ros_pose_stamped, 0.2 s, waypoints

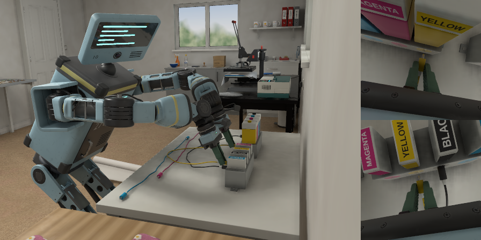R 675 -126 46, 43 0 -90, 0 -100 1, 12. L 672 76 48, 43 1 -90, 1 -100 -1, 12. Camera 929 -1283 493, -33 91 -24, 94 33 -3
right_pose: {position: {x: 0.6753, y: -0.1255, z: 0.0458}, orientation: {x: 0.975, y: 0.002, z: 0.220, w: 0.003}}
right_gripper: {position: 0.0122}
left_pose: {position: {x: 0.6718, y: 0.0764, z: 0.0484}, orientation: {x: -0.976, y: -0.003, z: -0.218, w: 0.003}}
left_gripper: {position: 0.0116}

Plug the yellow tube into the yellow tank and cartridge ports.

right_pose: {position: {x: 0.6769, y: -0.1240, z: 0.0468}, orientation: {x: 0.976, y: 0.002, z: 0.220, w: 0.003}}
right_gripper: {position: 0.0003}
left_pose: {position: {x: 0.6728, y: 0.0767, z: 0.0484}, orientation: {x: -0.976, y: -0.003, z: -0.218, w: 0.004}}
left_gripper: {position: 0.0003}
